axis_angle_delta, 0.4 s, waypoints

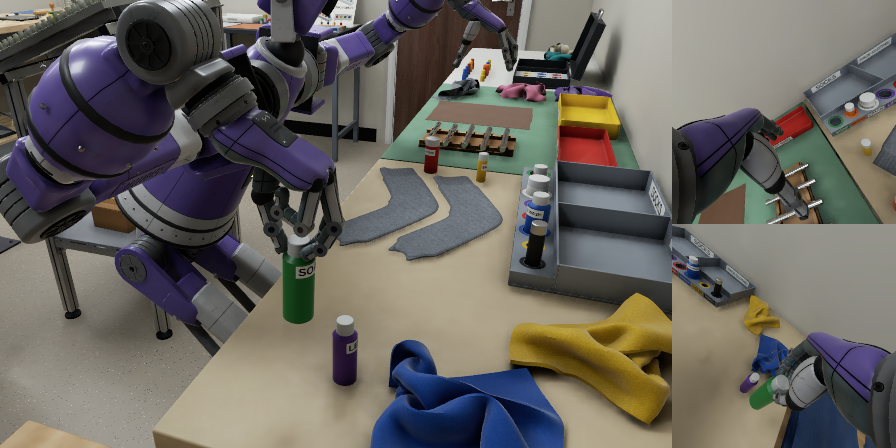R 310 -509 192, 0 -1 -100, 100 2 0, 16, tips 15 31 124, 23 64 125, 6 60 125, -10 43 56. L 466 348 226, 0 0 -100, -100 0 0, 96, tips 15 12 123, 21 -106 124, 4 -106 125, -12 -107 122. Base. Camera 473 -967 455, -23 86 -45, 97 26 0

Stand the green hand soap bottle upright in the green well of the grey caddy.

right position: 5.1 15.0 -0.2; rotation: 0.01 -0.01 1.00 9.7; gripper: 0.1; thumb: 0.1 1.6 -0.5; index: -0.1 -0.9 -0.3; middle: -0.1 -0.7 -0.3; ring: 0.0 0.0 0.0
left position: 0.0 0.0 0.0; rotation: -0.69 -0.56 -0.45 0.1
base: 0.0 0.0 0.0
